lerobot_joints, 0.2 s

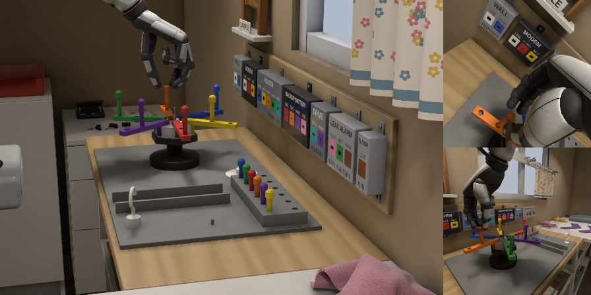R joints -17 -6 118 -25 38 12, 568 140 207, -1 -3 -100, 100 8 -1, 25, tips 21 43 177, 34 89 178, 9 90 178, -14 58 86, -31 56 78. Torso joints 443. Base. Camera 243 -1760 583, 23 93 -28, 97 -24 0
{"j1.pos": -16.8, "j2.pos": -6.2, "j3.pos": 118.5, "j4.pos": -25.3, "j5.pos": 38.3, "j6.pos": 12.1, "grip.pos": 18, "thumb_x.pos": 21.2, "thumb_y.pos": 43.2, "thumb_z.pos": 176.9, "index_x.pos": 33.8, "index_y.pos": 88.8, "index_z.pos": 178.2, "middle_x.pos": 8.8, "middle_y.pos": 90.1, "middle_z.pos": 178.4, "ring_x.pos": -14.3, "ring_y.pos": 58.1, "ring_z.pos": 86.5, "little_x.pos": -30.6, "little_y.pos": 55.6, "little_z.pos": 77.7, "t1.pos": 442.8, "forward.pos": 0.0, "left.pos": 0.0, "turn_left.pos": 0.0}

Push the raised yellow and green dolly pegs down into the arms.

{"j1.pos": -16.3, "j2.pos": -7.0, "j3.pos": 117.5, "j4.pos": -25.5, "j5.pos": 40.5, "j6.pos": 12.0, "grip.pos": 19, "thumb_x.pos": 21.6, "thumb_y.pos": 43.0, "thumb_z.pos": 176.9, "index_x.pos": 33.8, "index_y.pos": 89.4, "index_z.pos": 178.2, "middle_x.pos": 8.8, "middle_y.pos": 89.5, "middle_z.pos": 177.6, "ring_x.pos": -14.3, "ring_y.pos": 58.2, "ring_z.pos": 89.5, "little_x.pos": -29.6, "little_y.pos": 54.6, "little_z.pos": 81.7, "t1.pos": 442.8, "forward.pos": 0.0, "left.pos": 0.0, "turn_left.pos": 0.0}
